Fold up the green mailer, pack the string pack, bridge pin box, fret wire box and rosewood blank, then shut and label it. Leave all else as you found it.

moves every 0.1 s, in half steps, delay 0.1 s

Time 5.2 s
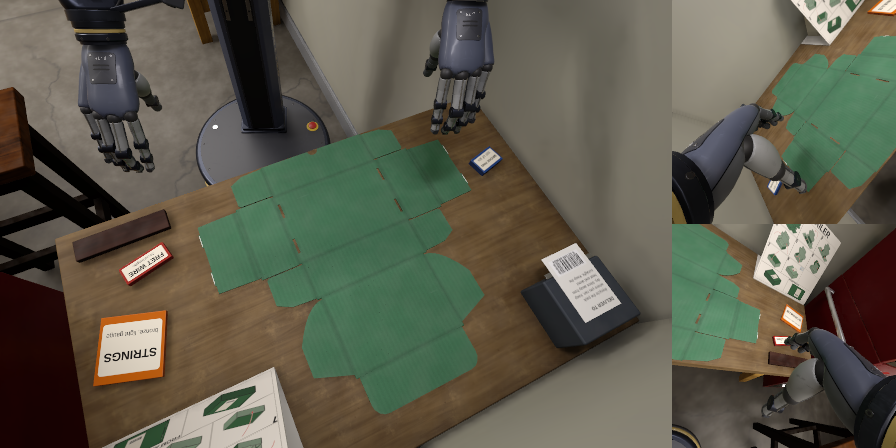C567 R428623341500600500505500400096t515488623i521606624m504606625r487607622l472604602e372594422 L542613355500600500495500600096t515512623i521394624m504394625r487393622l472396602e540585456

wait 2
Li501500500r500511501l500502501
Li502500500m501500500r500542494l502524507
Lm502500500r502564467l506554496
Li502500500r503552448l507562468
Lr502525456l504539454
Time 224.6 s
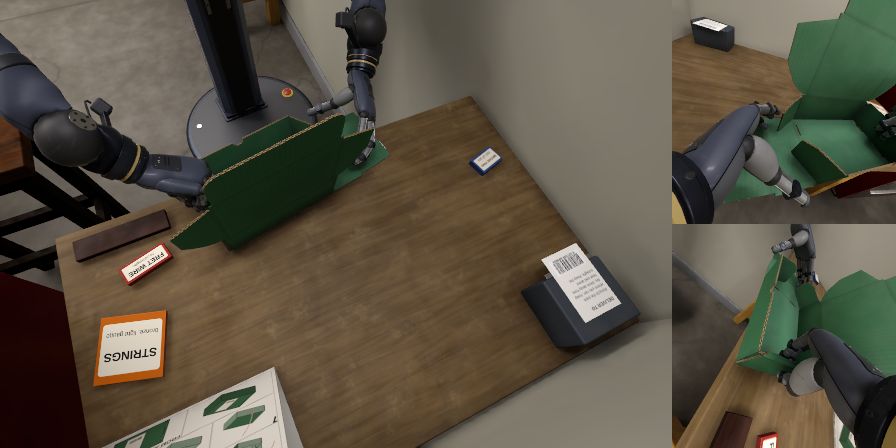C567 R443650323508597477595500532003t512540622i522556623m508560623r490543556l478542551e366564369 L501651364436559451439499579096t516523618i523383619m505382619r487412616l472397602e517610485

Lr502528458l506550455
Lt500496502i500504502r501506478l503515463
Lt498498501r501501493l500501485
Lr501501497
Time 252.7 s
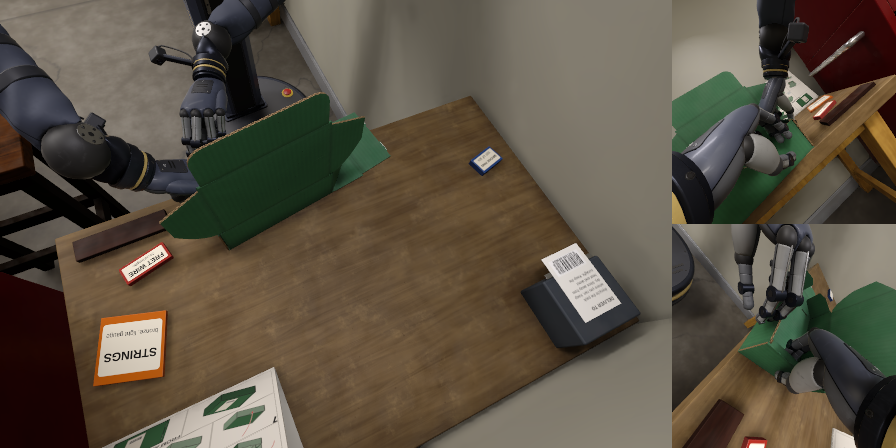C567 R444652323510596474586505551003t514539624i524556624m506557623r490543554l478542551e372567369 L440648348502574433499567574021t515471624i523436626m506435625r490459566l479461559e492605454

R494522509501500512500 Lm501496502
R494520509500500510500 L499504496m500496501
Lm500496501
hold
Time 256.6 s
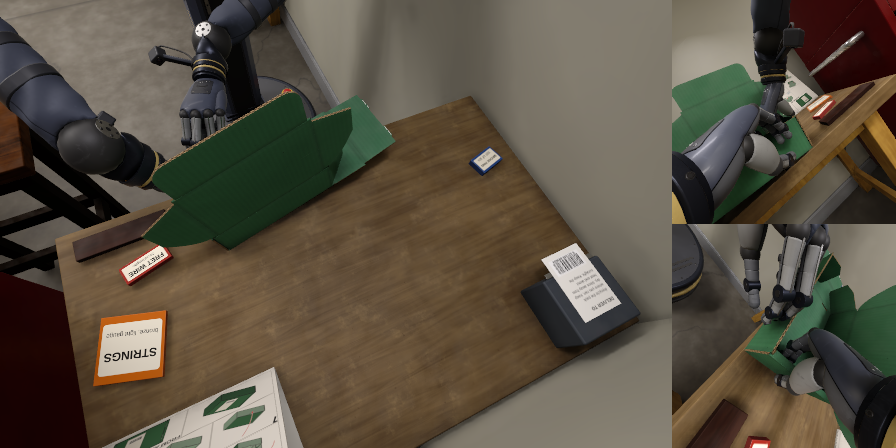C567 R443655324503596472585513551010t512532625i523558625m506558623r489543552l477542550e373567369 L440648348502574433499567574020t515471624i523436626m506437625r490459566l479461559e493605454

R497500502503500498500i500503500m500502500
R497496502i500500499m500499500
R498490501504502495500i500498500m500498500 Lm500497501
R500486500505502494500r500500499
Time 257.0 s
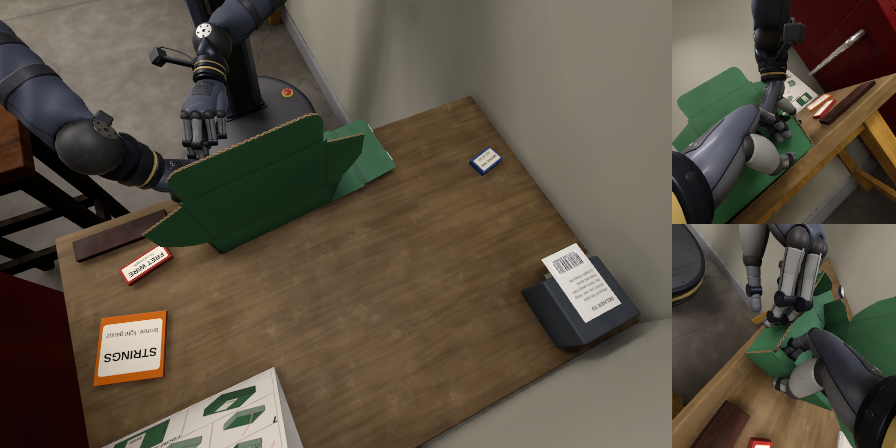C567 R443654324504596474585511552019t513527625i524562625m506560623r490543553l477542550e372567369 L440648348502574433499567574021t515471624i523436626m506434626r490459566l479461559e493605454

R500486500507502493500t499506499 Lm500501500
R500486500507504493500t499507499i500497499 Lm500502499
R497488499508504490500t499508499
R498490501506502491500t498508498i499497499
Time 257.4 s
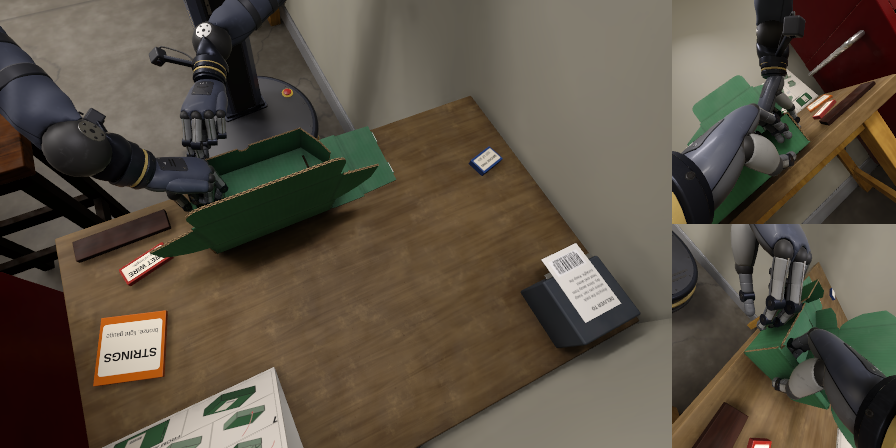C567 R443651324508597478587504550018t513527625i524561625m506559623r490543553l477542550e371567369 L440648348501574433499567574021t515471624i523436626m506435626r490459566l479461559e493605454

R498496501504500495500t498509498
Rt498509498
Rt499509498i499497499
Rt499509498
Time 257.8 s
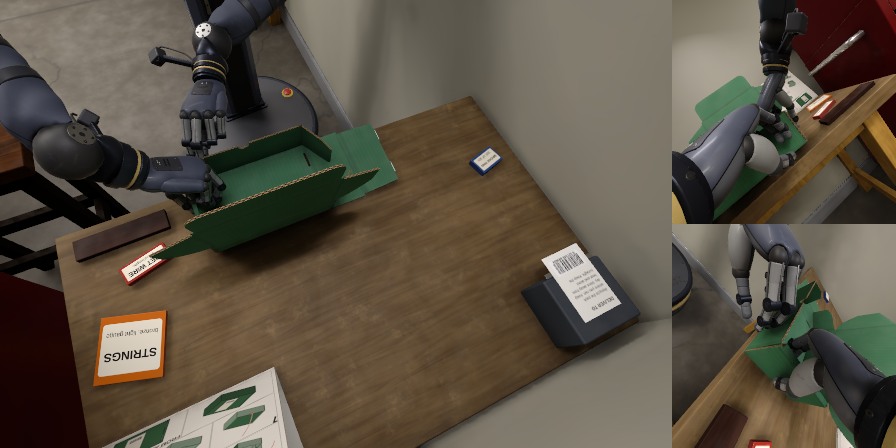C567 R443650324511597481587500550016t513529625i523561625m506559623r490543553l477542550e370568370 L440648348501574433499567574021t515471624i523436626m506435625r490459566l479461559e492605454

hold
Rt498509498i500496499
R499500503t498509498r500499500
hold
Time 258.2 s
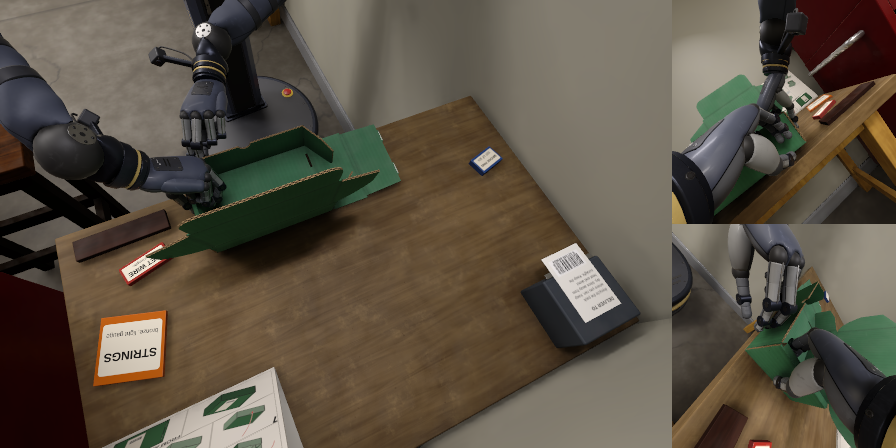C567 R443650324511597481587500550015t513530625i523560625m506559623r490543553l477542550e370568370 L440648348501574433499567574021t515471624i523436626m506435625r490459566l479461559e492605454

R499500503t498509497
hold
Rr499500500
Rt499508498
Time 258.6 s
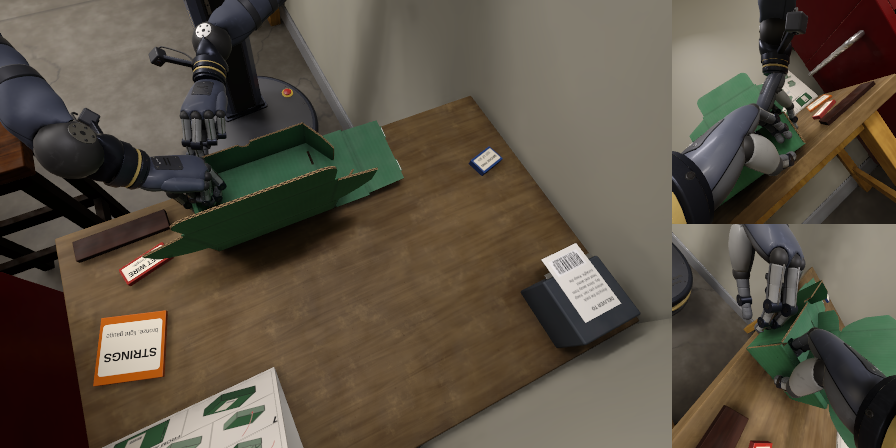C567 R443650325511597481587500550013t512532624i523560625m506559623r490543553l477542550e370568370 L440648348501574433499567574021t515471624i523436626m506435625r490459566l479461559e492605454

Rt499508498
R501502502t500503498i500501500m500504501r500499502l501499503 L499498503
R501508504t501503498i500503500r501498505 L497496509e507498500
R499512506t502503498i500504500m500505501r501497510l501498506 L496496512e511496498
